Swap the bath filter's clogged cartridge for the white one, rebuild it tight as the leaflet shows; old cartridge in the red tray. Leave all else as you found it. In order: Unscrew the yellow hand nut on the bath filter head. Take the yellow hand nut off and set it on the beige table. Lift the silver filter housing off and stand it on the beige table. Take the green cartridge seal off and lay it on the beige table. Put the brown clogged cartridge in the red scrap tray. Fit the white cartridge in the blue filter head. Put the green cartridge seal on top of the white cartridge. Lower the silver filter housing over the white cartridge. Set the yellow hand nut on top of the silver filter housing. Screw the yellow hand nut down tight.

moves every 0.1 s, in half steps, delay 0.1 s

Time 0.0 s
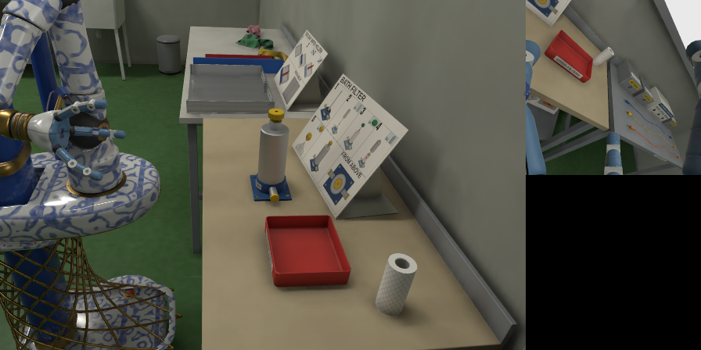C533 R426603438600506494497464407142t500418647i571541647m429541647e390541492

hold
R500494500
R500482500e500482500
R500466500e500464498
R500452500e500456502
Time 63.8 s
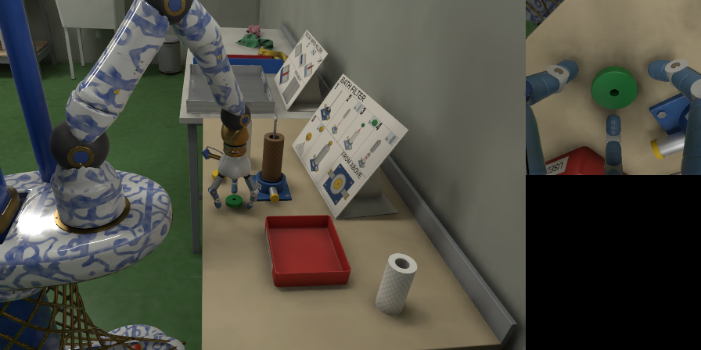C533 R489668480500600500585500552077t500453647i540523647m460523647e457536453

R502442500502500498500
R507414505509500487500
R514398515517498474500
R523392528526496463500
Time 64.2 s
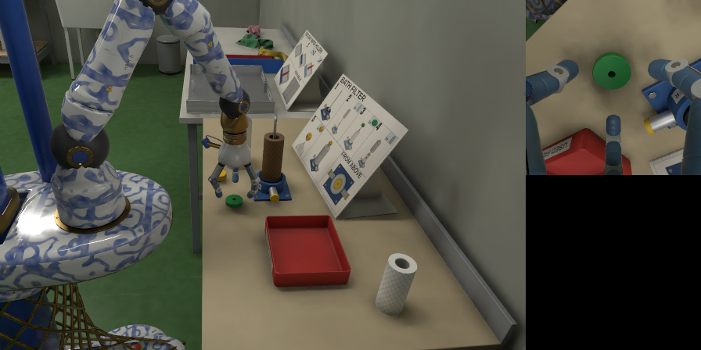C533 R490657481504600503585495552077t500453647i541523647m459523647e448530448

R537392540529496457500
R550398549531496452500
R558414556529496455500
R560450554522498463500
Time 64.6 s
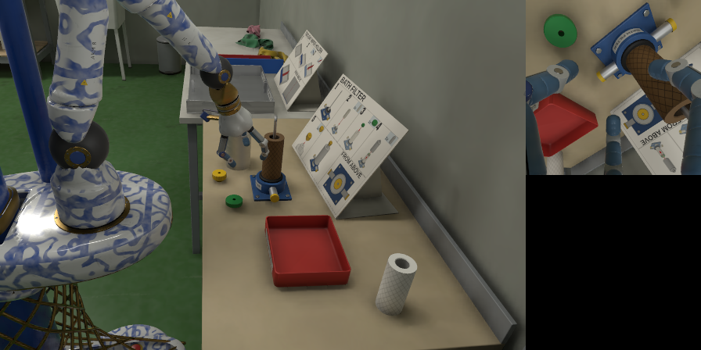C533 R498634489534591523577459550077t500453647i541523646m459523647e427523441

R554488548517498474500
R538518536510498485500
R526536521503498494500
R520542514
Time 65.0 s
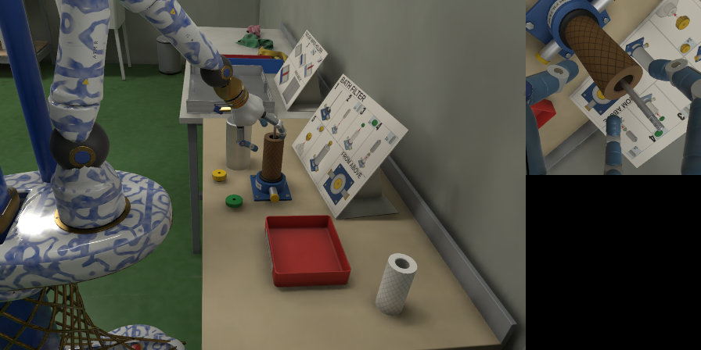C533 R510628500551579534566439544077t500453647i541523646m459523647e430523444

R517538510
R511522505
hold
hold
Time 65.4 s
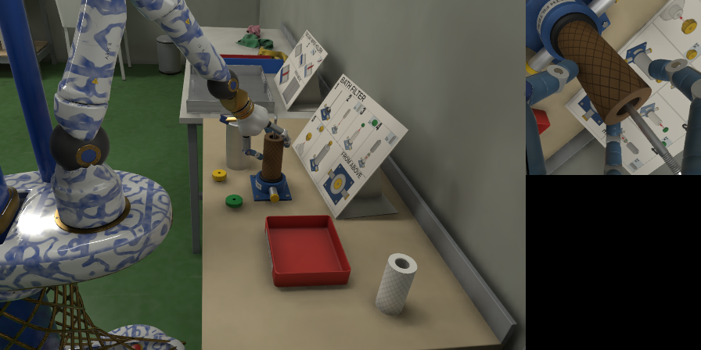C533 R513636502551579535565438544077t500453647i541523647m459523647e436526450

hold
Rt500503500i497499500m502499500
Rt500505500i496498500m504497500
Rt500505500i496498500
Rt500505500i496497500m504497500
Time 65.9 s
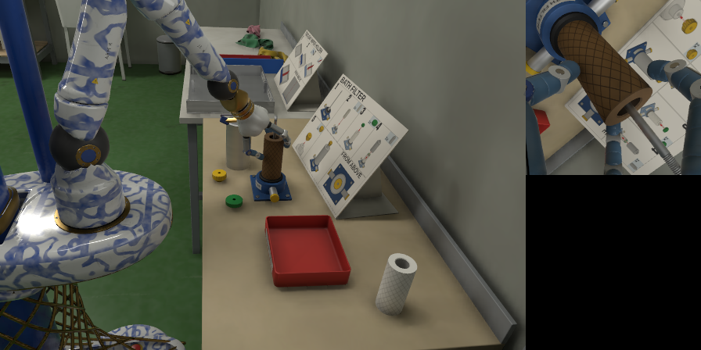C533 R513636502551579535565438544073t500456647i539522647m461523647e436526451

Rt500505500i496497500m505498500
Rt500505500i496498500m505498500
Rt500505500i496498500m505498500
Rt500499500i496498500m505497500
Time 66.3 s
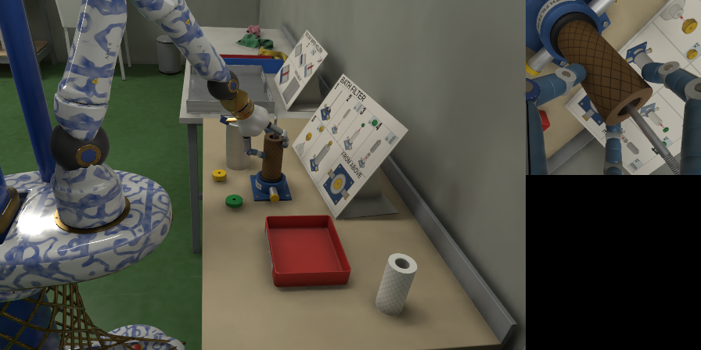C533 R513636502551579535565438544062t500462647i534519647m466520647e436526451

Rt500499500i496498500m500499500
Rt500513496i486492495m515491495
Rt500526491i471484487m530483486
Rt500534485i461478477m540478476
R500498500t500531486
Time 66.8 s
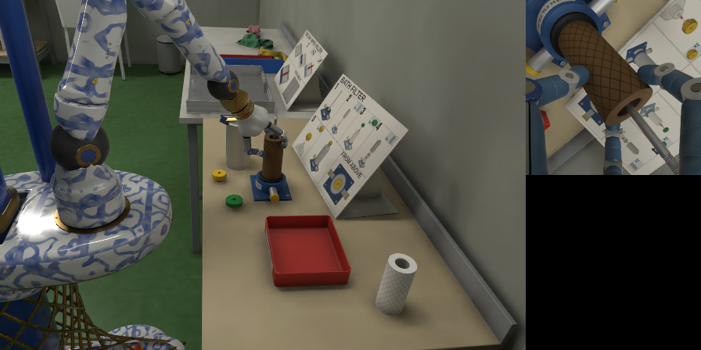C533 R513636502551579535565438544054t500465646i531517646m468517646e436526451

R504488502495500509500t500530487i462480478
R508474503488500517500m540479476
R512462503486502522500t500528488e520500464
R511456505483500526500
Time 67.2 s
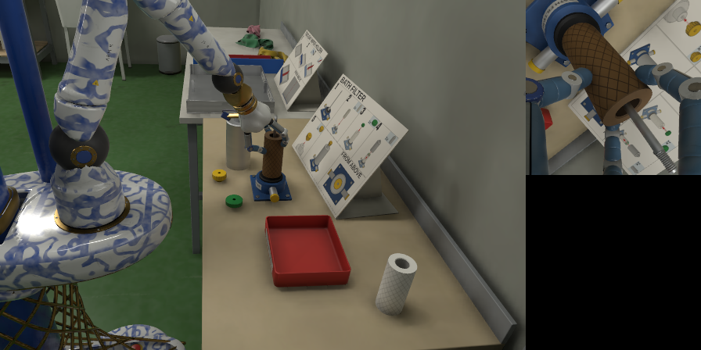C533 R513633502545584531569445547051t500469645i530515646m468517646e438526447

R508446503483500524500
R504426504t500524490i461484478m541479475
R498408502498500504500
R498398498i461485478m542479475
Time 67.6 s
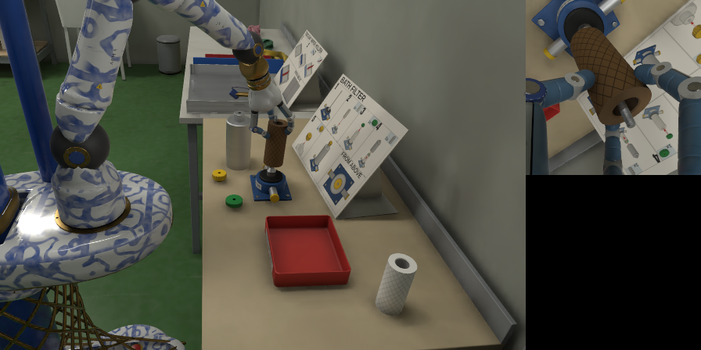C533 R515622503532592521576461552049t500471644i530514646m469517646e439526443

R500396500
R500396502t500523489i460486477m541480475
R500398500m541480476
R500404500
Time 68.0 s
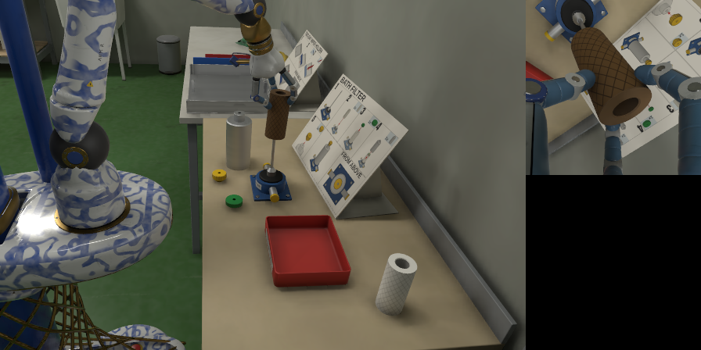C533 R515600503532592522577461551049t500472644i529515646m468517646e432524441

R507422491i460486477m541481477
R521456468498506500500
R533492438498512502500
R544522409500518502500t500521491
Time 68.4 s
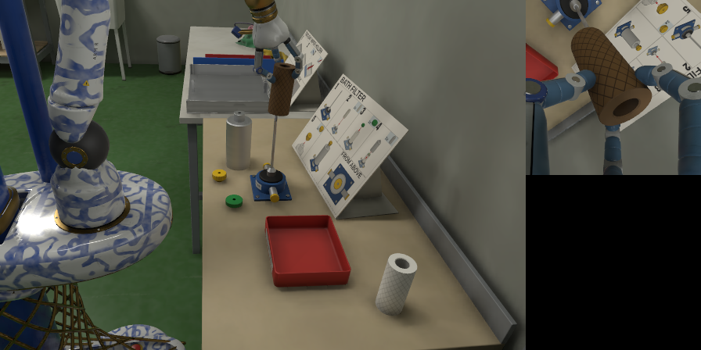C533 R516584500532592521578462550049t500472644i529516646m468517646e430523440

R548544390500524502500
R543556383498528500500i459486477
R535562383498530500500
R527568382498532500500
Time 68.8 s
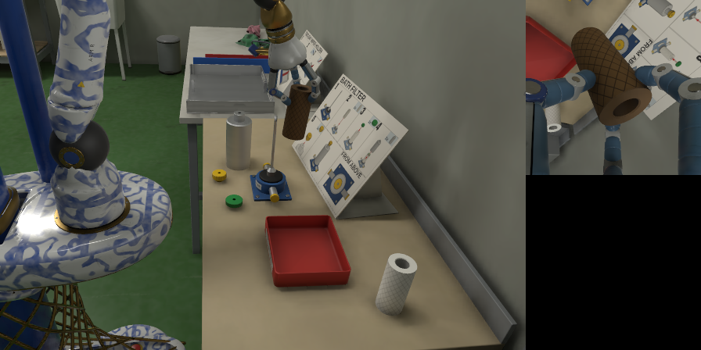C533 R526592478534593515585463537049t500472644i529516646m468517646e431523437

R522572385498532500500t500520491i459487476m542482476
R516576388500530498500
R508580390500530498500
R503588397498528498500
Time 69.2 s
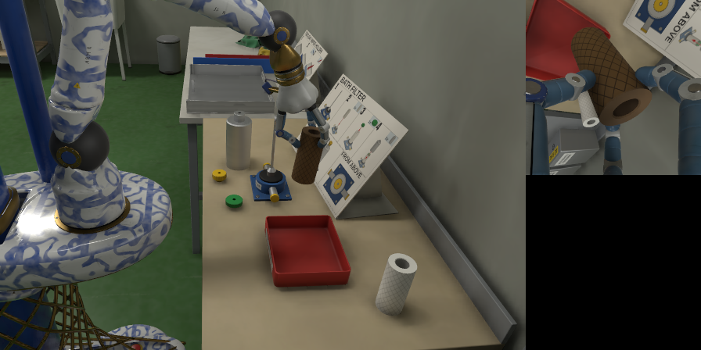C533 R532608453536593507592463516049t500472644i529516646m468517646e433524434

R501588413498522498500t500519492i459487476
R498576442500516498500
R497554470500510498500
R497528488t500518493m543483476
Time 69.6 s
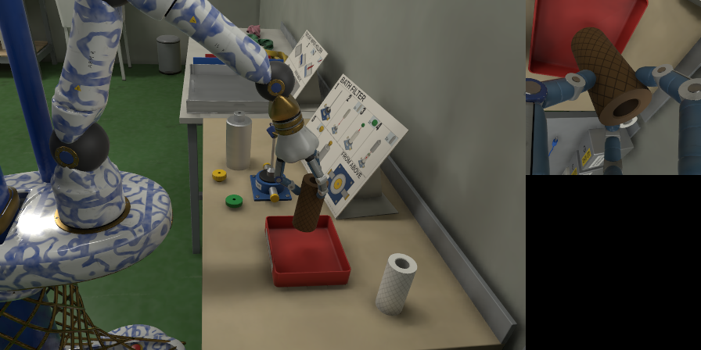C533 R532626434538593501593462501049t500472644i528516646m468517646e440525431

hold
hold
hold
R492526501499500494500
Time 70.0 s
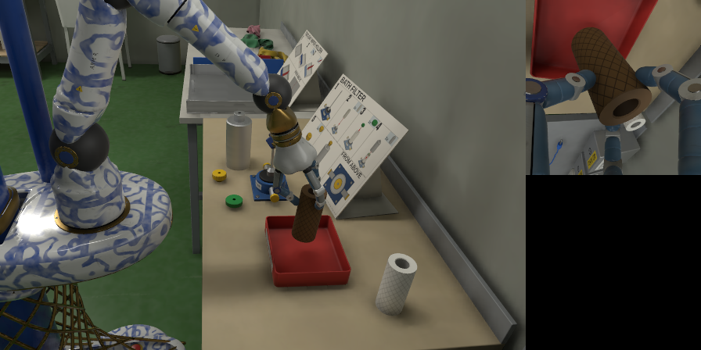C533 R532630432538592500592462499049t500472644i528516646m468517646e441526431

R486554500501500490500t500517493i458488476m543484475
R488560499501500488500
R492554499499500490500
R494540501499500494500m544484475
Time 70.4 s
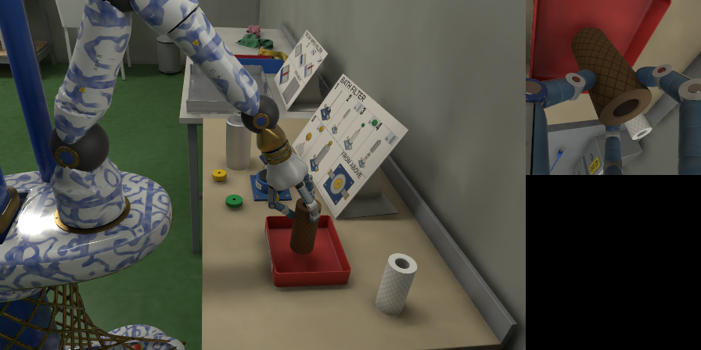C533 R530640432544590500590456499049t500472644i528517646m468518646e444527431

R498524500t500516494i458488476
R498518500
R500516500i458489476
R500510500t500515494m544485475
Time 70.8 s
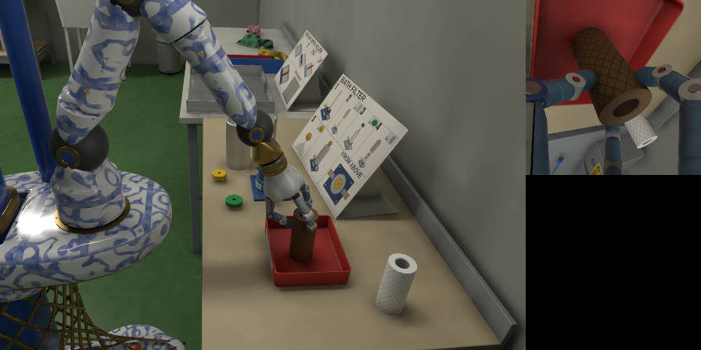C533 R530646433546589500589454499049t500472645i528517646m468518646e448529432

Ri459489477
hold
Rm545484475
Rt500510497i467487484m534484484
Rt500503499i488497497m513495497
Rt500499500i500501500m500500501
Rt500499500i501501500m500501500
Rt500498500i501501500m499501500
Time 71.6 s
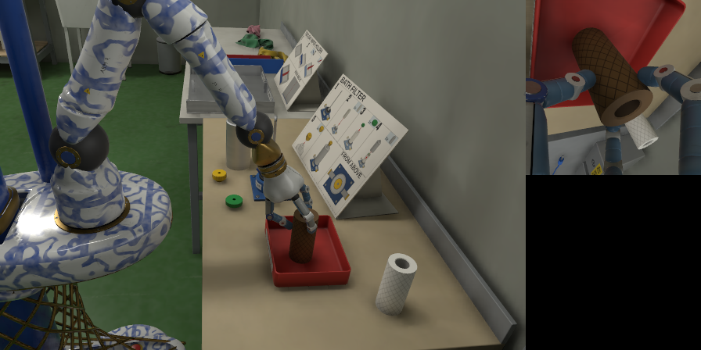C533 R529647433546589500589454499053t500472645i530519646m466519647e449529432

Rt500498500i501501500
Rt500492501i504502500m496502500
Rt500484501i510505500m491505499
Rm492505500
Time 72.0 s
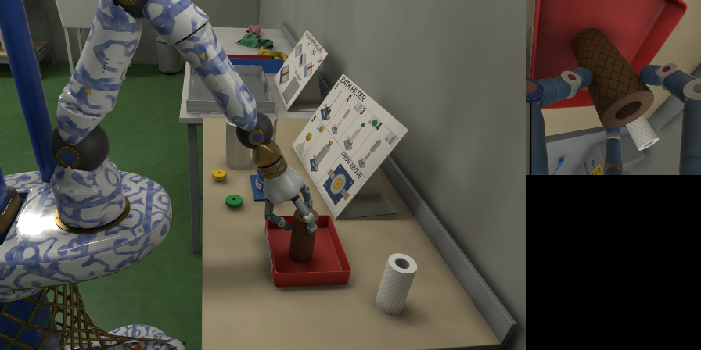C533 R530647432546589500589454499061t500466645i533520646m463521647e449529432

Rt500491501i506503500m497502500
Rm501500500
Rm502499500
Rt500499500
R500500500
R500496500
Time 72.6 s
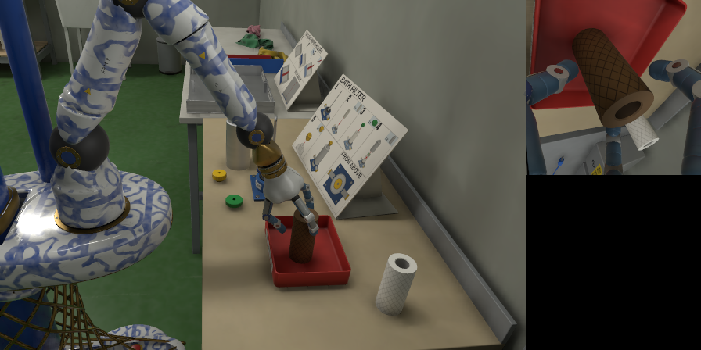C533 R530647432546589500589454499078t500453646i540524646m459524647e449529432

R492480501
R486460500
R480446498
R484442498
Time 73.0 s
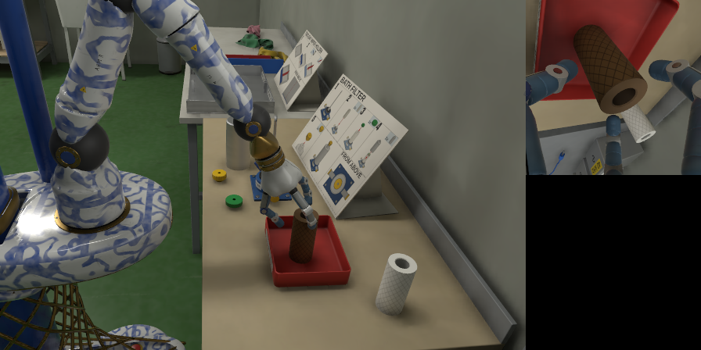C533 R528641432546589500589454499078t500453646i540524646m459524647e445527432

R504444483500504498500
R531448466499506494500
R560458443499510490500
R582466427497514488500
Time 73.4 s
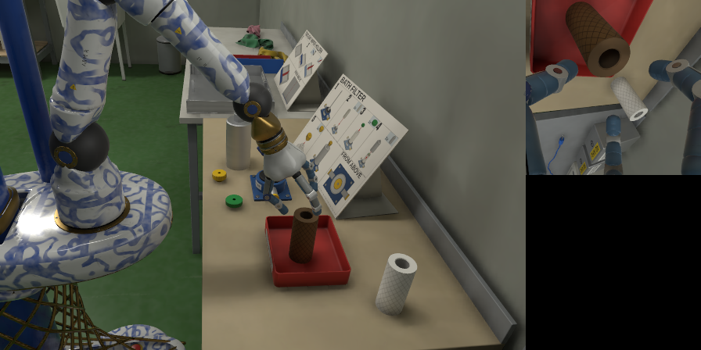C533 R531629427549587498587451497078t500453646i540524646m459524647e436524431

R594476419496516484500
R596486421498516482500
R596496421498516482500
R590508424496514484500
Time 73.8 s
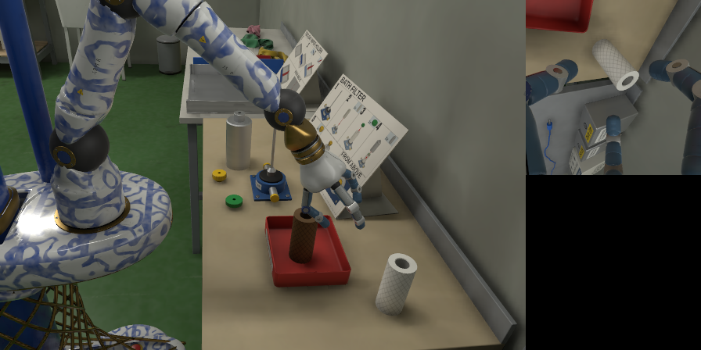C533 R551625410557582491581442487078t500453646i540524646m459524647e447528427

R568522442496510486500
R540530465499506490500
R518520484
hold
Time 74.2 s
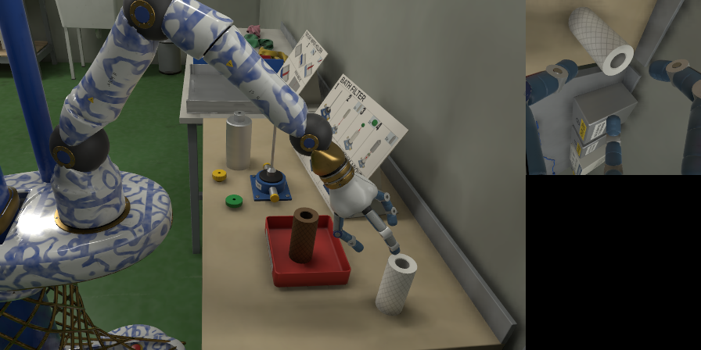C533 R564629399562577486575437483078t500453646i540524646m459524647e459535422

R500500500
hold
R504504500
R518524498
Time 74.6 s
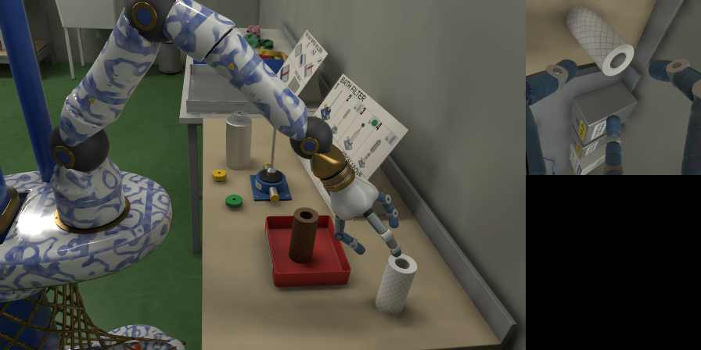C533 R564630399562577486575436483078t500453646i540524646m459524647e459536422

R532544496500500498500
R538560496
R536562498
R530558499
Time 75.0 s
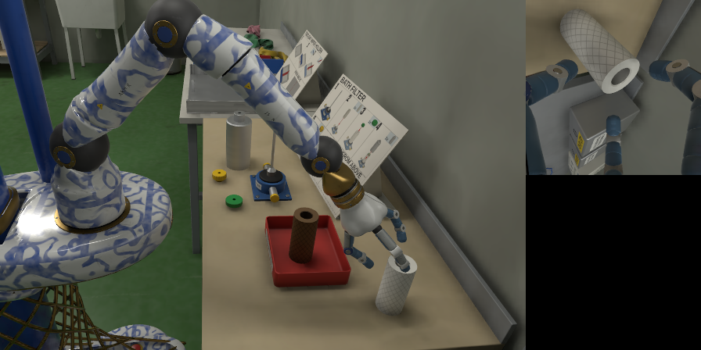C533 R571640398563577486575436483078t500453646i540524646m459524647e467542421

R524552497498498498500
R512532497
R504510500
hold
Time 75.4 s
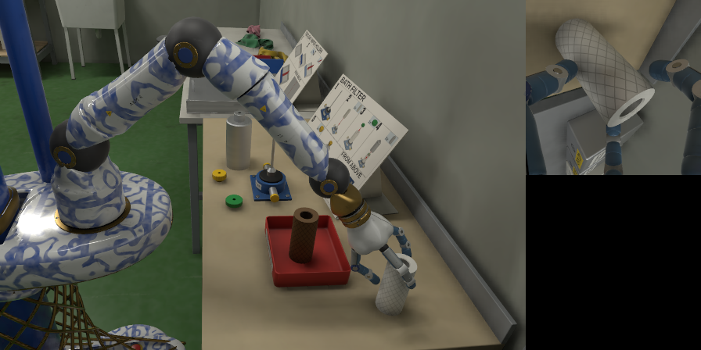C533 R575649398563576486574435484078t500453646i540524646m459524647e474549420

hold
Rt500503500i498498500m502499500
Rt500505500i496497500m504497500
Rm504497500
Rt500505500i496498500m504497500
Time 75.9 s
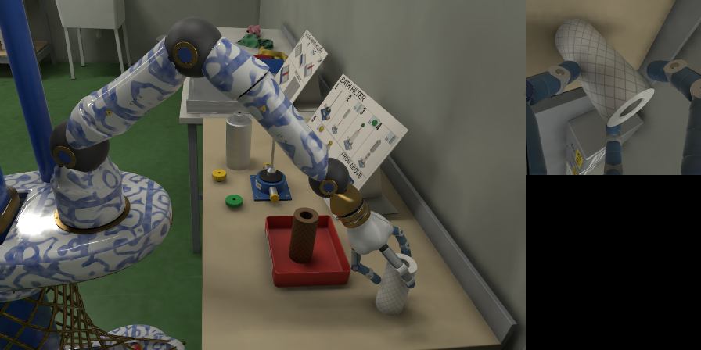C533 R575648398563576486574435484072t500456646i538522646m462522647e474549420

Rt500505500i496498500m505498500
Rt500505500i496498500m505498500
Rt500505500i496498500m505498500
Rt500505500i496498500m504497500
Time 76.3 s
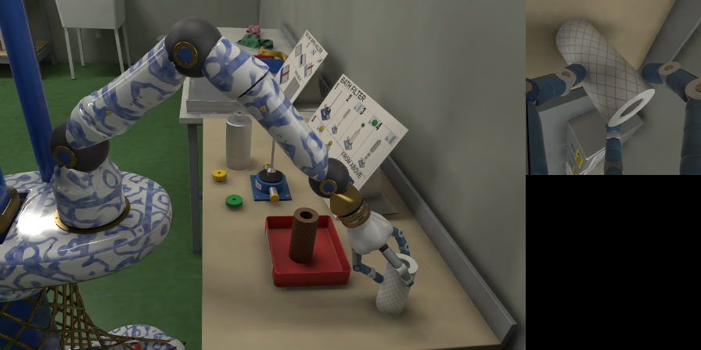C533 R575649398563576486574435484062t500462646i534520646m467519647e474549420

Rt500505499i494496499m507496498
Rt500517494i478487492m522487491
Rt500528488i465479482m535480481
Rt500531487i461478478m538479478
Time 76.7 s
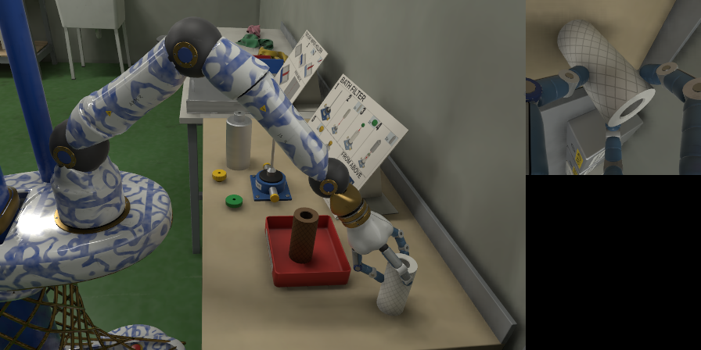C533 R575648398563576486574435484055t500466645i532518646m469517646e474549420

R502498498500500502500t500527488m538480478
R506484497504502516500t500524490i461479478
R510466497507502531500t500522491i460479477m538481478e502508482
R512452499508500539500t500520491m538484478
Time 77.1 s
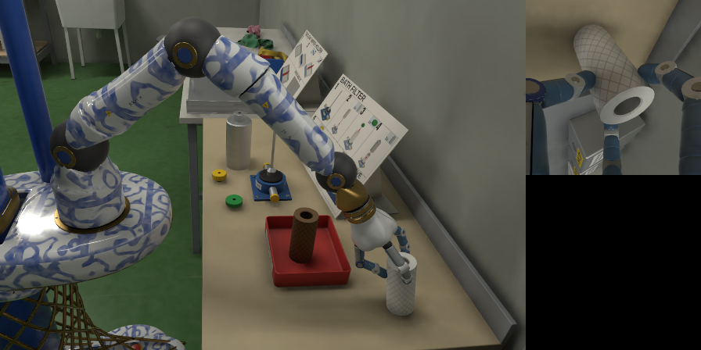C533 R576646398557581487579442482048t500473643i532516646m470514645e474549420

R508446501508500539500
R503440526507496525500i459481477m539486478
R494434553503490510500
R483426584500486502500
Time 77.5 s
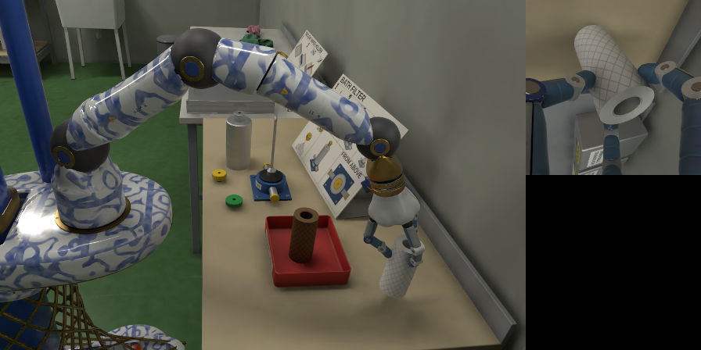C533 R576635401537593493591462482048t500473643i532516646m470514645e477553417

R475424603500482502500t500520492i458482477m540487478
R468426614500478504500
R460428615500476504500
R454432616500474502500t500519492i460483478m540486477
